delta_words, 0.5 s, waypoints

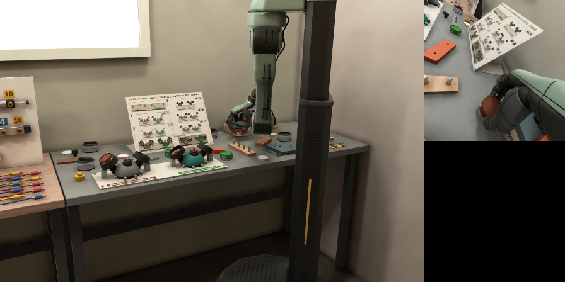R 149 510 2034, 0 100 0, -98 0 22, 50, tips 20 21 148, 31 90 150, 8 90 150, -13 50 68. Base. Camera 568, 0 27 96, 100 0 0

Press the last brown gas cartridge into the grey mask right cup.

R left 14 up 23 away 5 cw 2 tipleft 1 close 15t501516497i499491499m500492498r500502498 B500500500
